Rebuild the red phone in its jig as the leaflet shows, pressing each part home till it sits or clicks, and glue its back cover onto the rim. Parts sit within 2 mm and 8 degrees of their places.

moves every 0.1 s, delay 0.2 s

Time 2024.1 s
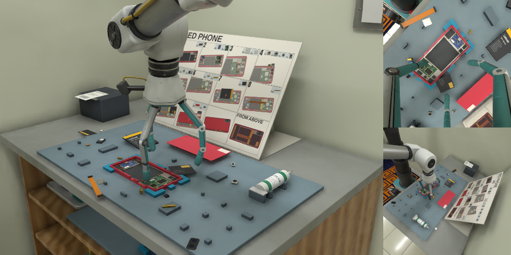C520 R488594446498599512550491586123t500432700i559534700m441534699e515484357

R497510500500497501500
R496507501500494501500
hold
R498505500500497499500
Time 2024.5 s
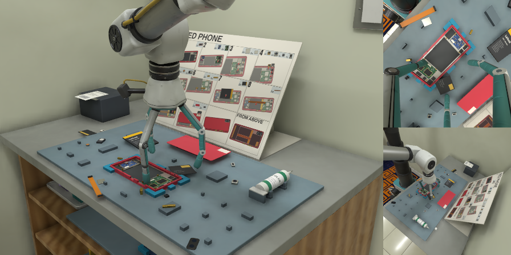C520 R488595446497599512549491587124t500432700i559534700m441534699e515485357

hold
hold
hold
hold
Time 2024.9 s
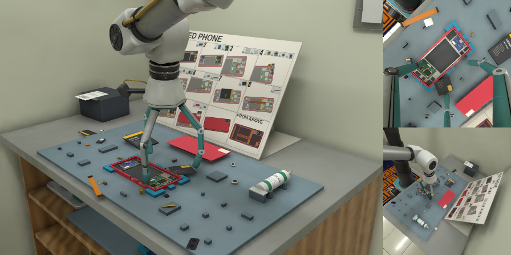C520 R487596446496599510546493588124t500432700i559534700m441534699e515484358

hold
hold
Rt500499500
hold
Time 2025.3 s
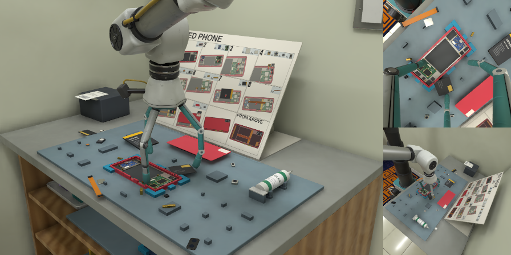C520 R487596446496599510546493588124t500432700i559534700m441534699e515484359

hold
hold
hold
hold
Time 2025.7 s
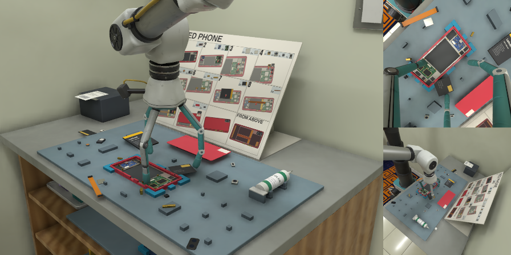C520 R487596446496599510546493588124t500431699i559534700m441534699e515484359

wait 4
Rt500500501
Rt500500501
hold
hold
R500499498502503499500t500500499
R501494497502505498500
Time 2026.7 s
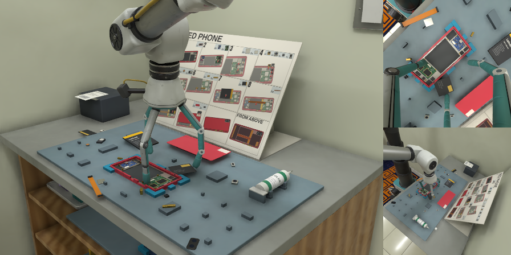C520 R487596446496599510546493588124t500432700i559534700m441534699e515484359

R501493497502505498500
hold
Rt500500501
hold
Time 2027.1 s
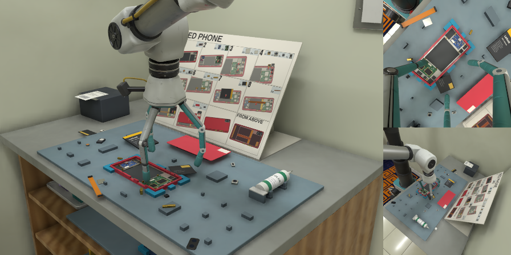C520 R488594445498599512550491586124t500432699i559534700m441534699e515484357

hold
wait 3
R499505500
R498509500500500501500
R497510500500497501500
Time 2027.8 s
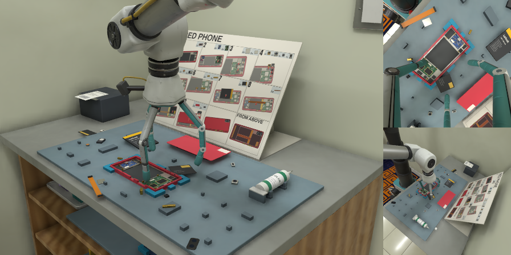C520 R488594445498599512550491586124t500432700i559534700m441534699e515484356

R496508501499495501500
R496506501500495500500
hold
hold
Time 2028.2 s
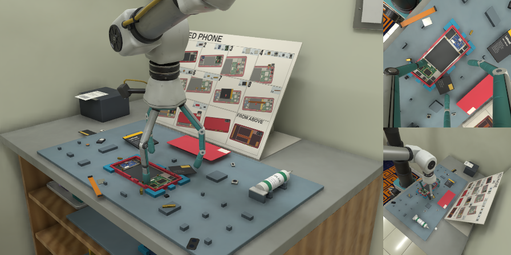C520 R488595446496599512548492587124t500432700i559534700m441534699e515485357

hold
hold
hold
hold
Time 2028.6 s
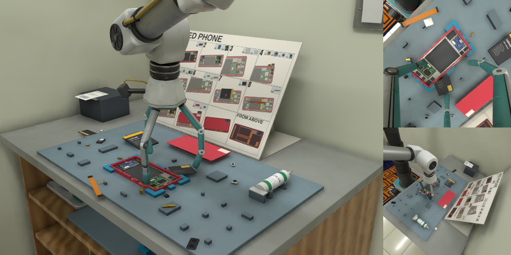C520 R487596446496599510546493588124t500432699i559534700m441534699e515485358

hold
hold
hold
hold
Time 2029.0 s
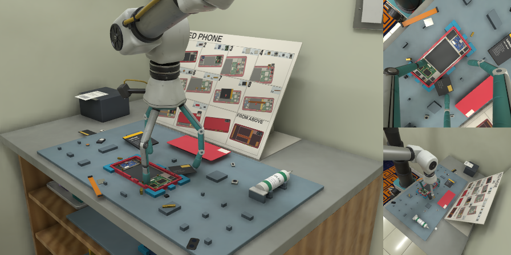C520 R487596446496599510546493588124t500432699i559534700m441534699e515485358

hold
hold
hold
hold
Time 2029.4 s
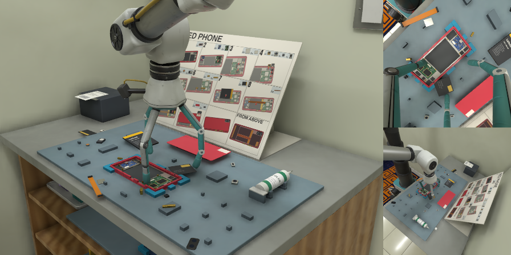C520 R487596446496599510546493588124t500432699i559534700m441534699e515485358

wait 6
R499503498
R500499497502503498500
R501494497502506498500
R501493497
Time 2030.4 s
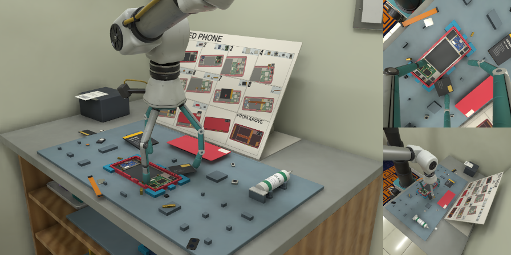C520 R487596446496599510546493588124t500432700i559534700m441534699e515485358

hold
hold
R498501500
R498505500500500500500
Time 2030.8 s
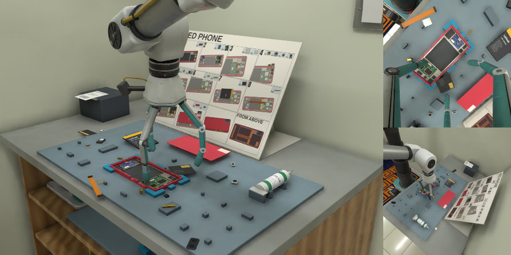C520 R488594445498599512551491586124t500432700i559534700m441534699e515484356

R498509500
R497510500499497500500
R496507501500494500500
hold
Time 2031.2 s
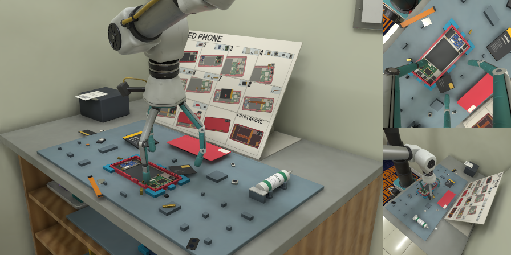C520 R488595446497599512551491586124t500432700i559534700m441534699e515485356

R498505500
hold
hold
hold
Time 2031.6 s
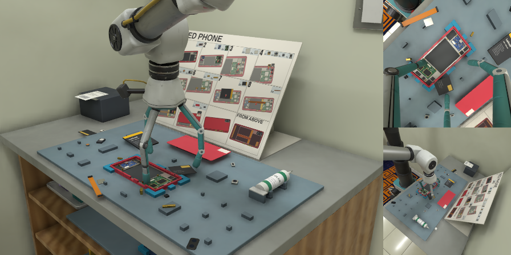C520 R487596446496599511546492588124t500431700i559534700m441534699e515485358

R499505499501500499500
hold
hold
hold
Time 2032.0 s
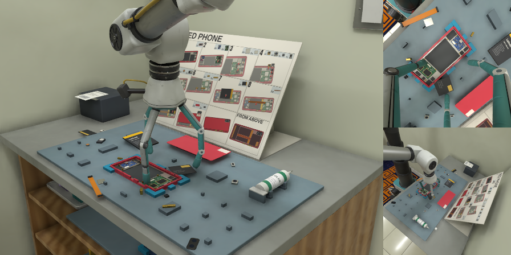C520 R487596446496599510546493588124t500431700i559534700m441534699e515485358

hold
hold
hold
Rt500501500
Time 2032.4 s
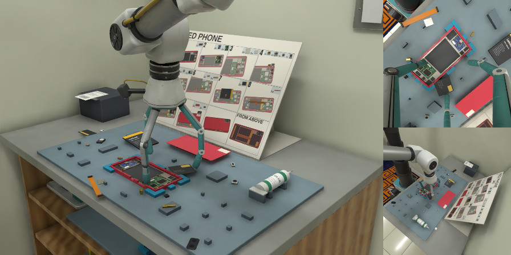C520 R487596446496599510546493588124t500431700i559534700m441534699e515485358

hold
hold
hold
hold
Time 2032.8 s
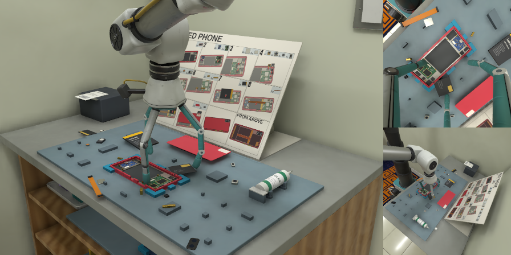C520 R487596446496599510546493588124t500432699i559534700m441534699e515485358

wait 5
Rt500501501
hold
hold
R500498498502503499500e501497497
R501494497502505498500
R501493497503505498500
Rt500499500
hold
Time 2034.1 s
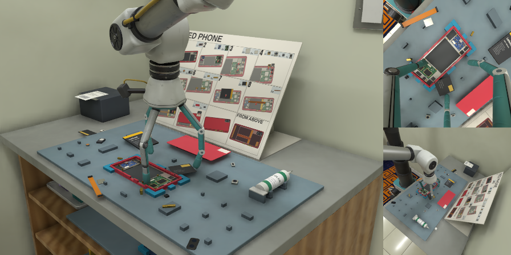C520 R488595446496599510548493587123t500432700i559534700m441534699e515484358

hold
R499505500499500500500
R499509500499500501500
R497510501499497501500
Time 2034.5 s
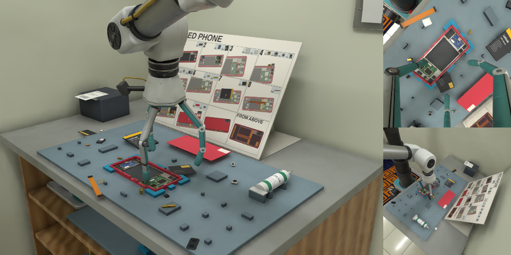C520 R488594445498599513550490586124t500432700i559534700m441534699e515484356

R496507501500495500500
R496505501500495500500
Rt500501500
hold
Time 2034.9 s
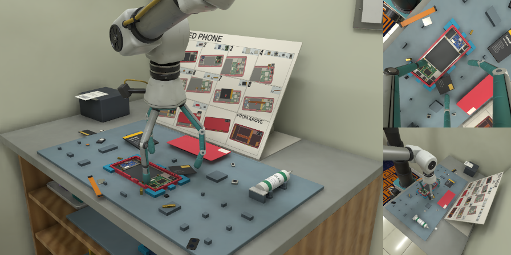C520 R488595446496599511548492587124t500431700i559534700m441534699e515485358

hold
R498504499
hold
hold
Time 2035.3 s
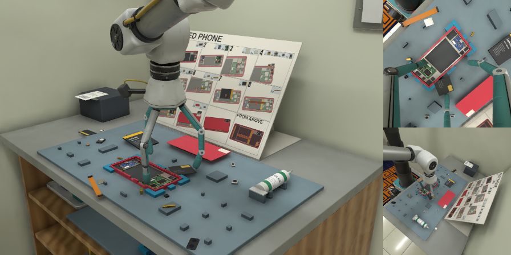C520 R487596446496599510546493588124t500432699i559534700m441534699e515484358

hold
hold
hold
hold
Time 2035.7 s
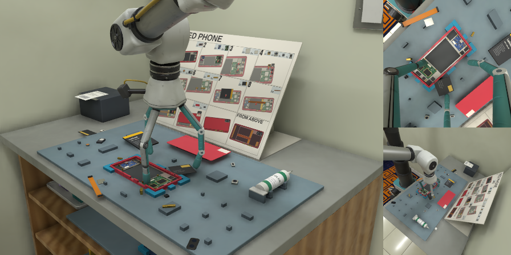C520 R487596446496599510546493588124t500432699i559534700m441534699e515485359

hold
hold
hold
Rt500500501
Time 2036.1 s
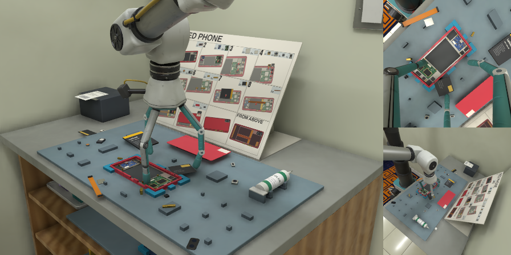C520 R487596446496599510546493588124t500432699i559534700m441534699e515485359

hold
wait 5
R499503499
R500499498502503498500
R501494497502506498500
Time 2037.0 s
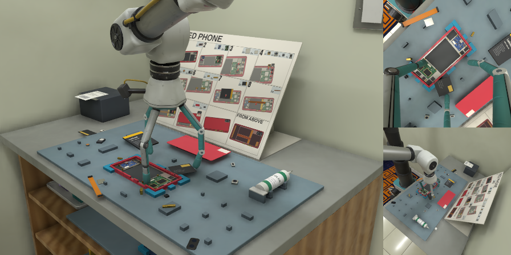C520 R487596446495599510546493589124t500432700i559534700m441534699e515484359

R501493497
hold
R499498499501501499500
R498501500
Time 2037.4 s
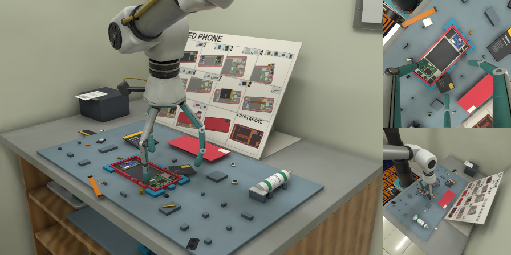C520 R488594445497599511550492586124t500432700i559534700m441534699e515484357

R498505500
R498509500500500501500t500500499
R497509501500497501500
R496507502500494501500
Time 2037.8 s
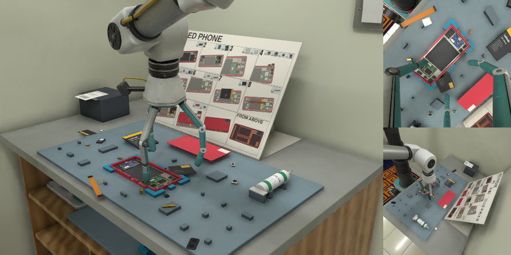C520 R488594445498599512551491586124t500432700i559534700m441534699e515484356

R496505501
hold
Rt500501501
hold
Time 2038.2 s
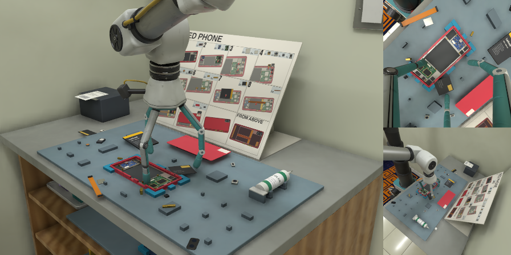C520 R487596446496599511546492588124t500431699i559534700m441534699e515485358

R498504499501500499500
hold
Rt500500501
hold
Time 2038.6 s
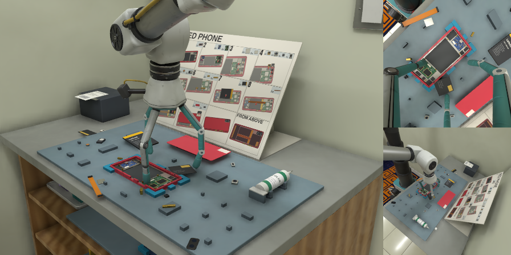C520 R487596446496599510546493588124t500432699i559534700m441534699e515485358

hold
hold
hold
hold
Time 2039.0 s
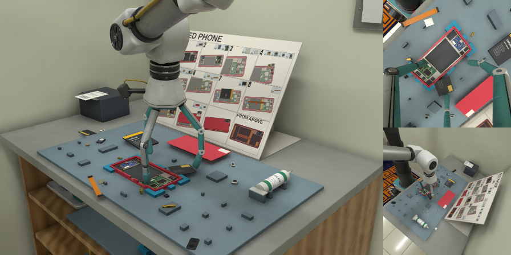C520 R487596446496599510546493589124t500432700i559534700m441534699e515485358

hold
hold
hold
hold
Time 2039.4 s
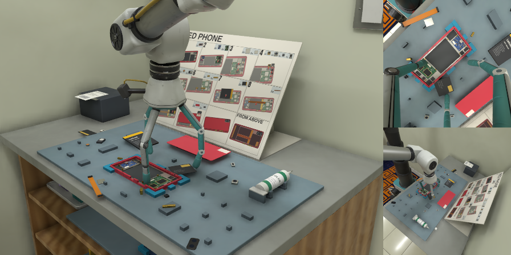C520 R487596446496599510546493589124t500432700i559534700m441534699e515485358

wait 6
R499503499
R500499498502503498500
R501494497502506498500
R501493497
Rt500500499
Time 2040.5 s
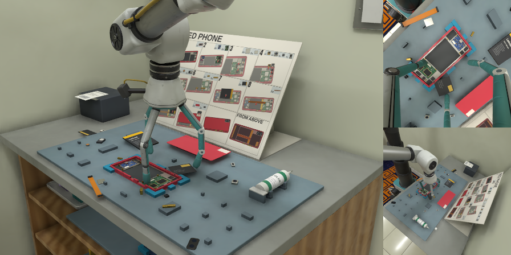C520 R488595446496599510547493588124t500432700i559534700m441534699e515485358

hold
R498501500
R498505500
R498509499
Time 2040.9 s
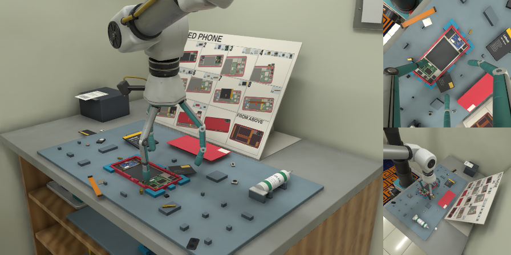C520 R488594445498599512550491586124t500432699i559534700m441534699e515484356

R497510500500497501500e500500508
R496507501500495501500e500499509
R497505501500495500500
Rt500500501
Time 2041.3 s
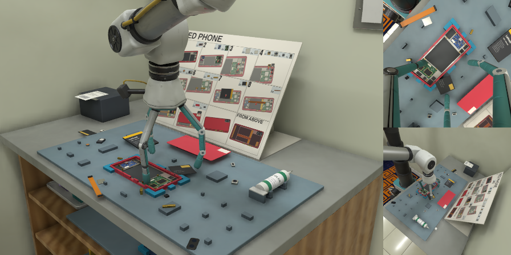C520 R488596446497599512549491587124t500432699i559534700m441534699e515485357

R498504500
hold
hold
Rt500501501
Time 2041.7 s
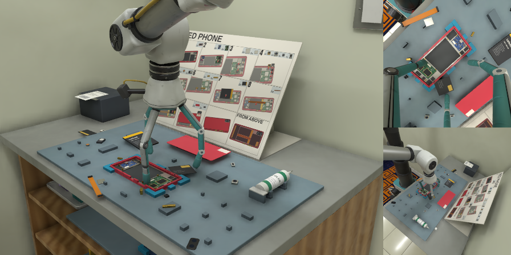C520 R487596446496599510546493588124t500431699i559534700m441534699e515484358

hold
hold
hold
hold
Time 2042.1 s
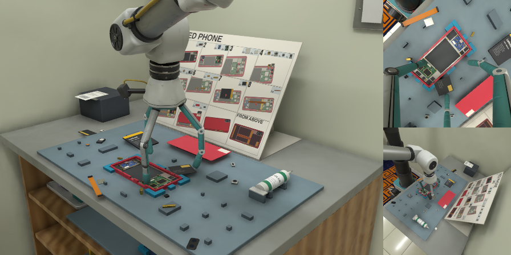C520 R487596446496599510546493589124t500431700i559534700m441534699e515484359

hold
hold
hold
Rt500502500
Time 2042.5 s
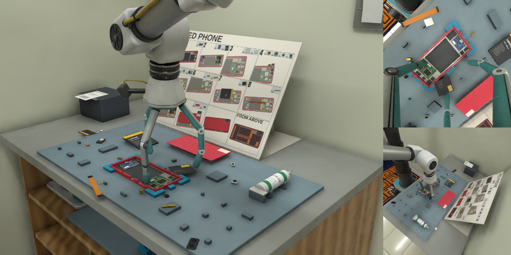C520 R487596446496599510546493589124t500431700i559534700m441534699e515484359

hold
hold
hold
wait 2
Rt500502501
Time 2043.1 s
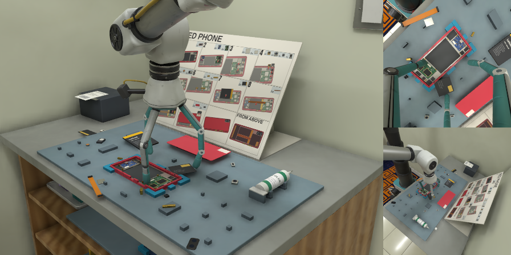C520 R487596446496599510546493589124t500431699i559534700m441534699e515484359

hold
R499503499
R500499498502503499500
R501494497502506498500
R501493497
Rt500499500
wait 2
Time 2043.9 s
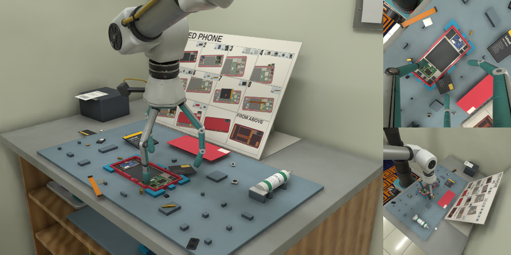C520 R488594445497599511550492586123t500433700i559534700m441534699e515484357

R499505500
R498509500500500501500
R497510501500497501500
R496507502500495501500
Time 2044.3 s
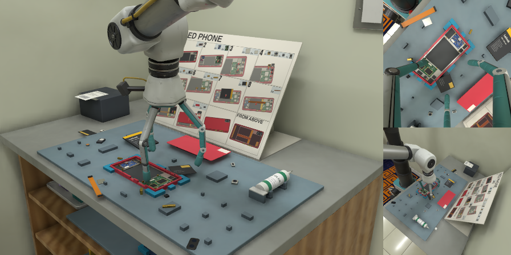C520 R488594445498599512550491586124t500432700i559534700m441534699e515484356

R496506501500495500500
hold
hold
hold
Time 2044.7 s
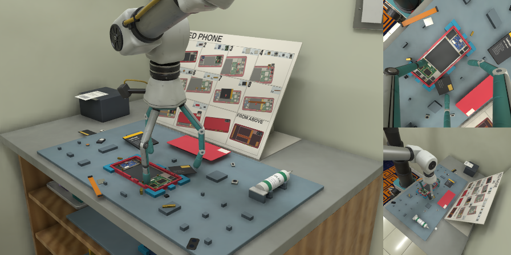C520 R488596446496599511546492588124t500431700i559534700m441534699e515484358

hold
hold
hold
hold
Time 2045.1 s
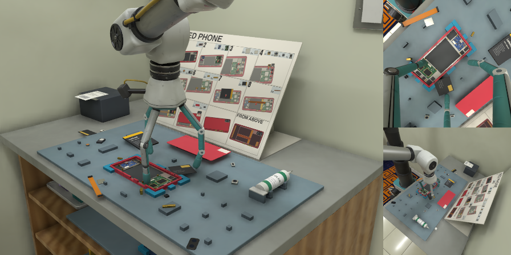C520 R487596446496599510546493588124t500432700i559534700m441534699e515484358

hold
hold
hold
hold
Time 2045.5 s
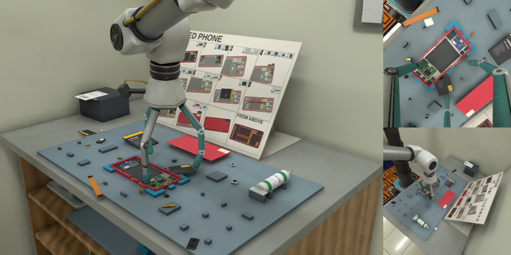C520 R487596446496599510546493588124t500432700i559534700m441534699e515484358

Rt500499500
hold
hold
R498504499
